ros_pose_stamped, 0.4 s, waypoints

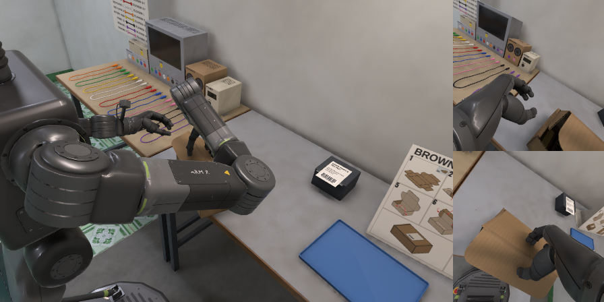R 431 -4 968, -26 8 -96, 92 -28 -27, 62, tips 15 8 124, 24 86 125, 6 85 125, -10 40 66, -22 39 59. L 438 192 947, 67 -55 -49, -67 -74 -8, 24, tips 15 -27 124, 24 -66 125, 6 -66 125, -10 -41 67, -21 -39 60. Base. Camera -44 -578 1555, 56 55 -61, 73 -68 6
right_pose: {position: {x: 0.4306, y: -0.0036, z: 0.9676}, orientation: {x: -0.796, y: -0.591, z: 0.078, w: 0.111}}
right_gripper: {position: 0.0623}
right_thumb: {thumb_x: 0.0149, thumb_y: 0.0081, thumb_z: 0.1244}
right_index: {index_x: 0.0235, index_y: 0.0855, index_z: 0.1253}
right_middle: {middle_x: 0.0063, middle_y: 0.0854, middle_z: 0.1254}
right_ring: {ring_x: -0.0098, ring_y: 0.0398, ring_z: 0.0657}
right_little: {little_x: -0.0216, little_y: 0.0390, little_z: 0.0593}
left_pose: {position: {x: 0.4379, y: 0.1921, z: 0.9475}, orientation: {x: 0.800, y: -0.328, z: 0.480, w: 0.150}}
left_gripper: {position: 0.0237}
left_thumb: {thumb_x: 0.0148, thumb_y: -0.0274, thumb_z: 0.1244}
left_index: {index_x: 0.0240, index_y: -0.0657, index_z: 0.1254}
left_middle: {middle_x: 0.0059, middle_y: -0.0665, middle_z: 0.1249}
left_ring: {ring_x: -0.0096, ring_y: -0.0406, ring_z: 0.0668}
left_little: {little_x: -0.0214, little_y: -0.0392, little_z: 0.0596}
base: {forward: 0.0000, left: 0.0000, turn_left: 0.000}

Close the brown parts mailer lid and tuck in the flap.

right_pose: {position: {x: 0.4304, y: -0.0035, z: 0.9671}, orientation: {x: -0.795, y: -0.590, z: 0.079, w: 0.111}}
right_gripper: {position: 0.0617}
right_thumb: {thumb_x: 0.0155, thumb_y: 0.0085, thumb_z: 0.1244}
right_index: {index_x: 0.0235, index_y: 0.0858, index_z: 0.1253}
right_middle: {middle_x: 0.0063, middle_y: 0.0854, middle_z: 0.1257}
right_ring: {ring_x: -0.0098, ring_y: 0.0399, ring_z: 0.0656}
right_little: {little_x: -0.0214, little_y: 0.0390, little_z: 0.0591}
left_pose: {position: {x: 0.4462, y: 0.1973, z: 0.9542}, orientation: {x: 0.789, y: -0.455, z: 0.395, w: 0.123}}
left_gripper: {position: 0.0241}
left_thumb: {thumb_x: 0.0148, thumb_y: -0.0271, thumb_z: 0.1238}
left_index: {index_x: 0.0240, index_y: -0.0658, index_z: 0.1254}
left_middle: {middle_x: 0.0058, middle_y: -0.0670, middle_z: 0.1256}
left_ring: {ring_x: -0.0096, ring_y: -0.0404, ring_z: 0.0667}
left_little: {little_x: -0.0210, little_y: -0.0391, little_z: 0.0596}
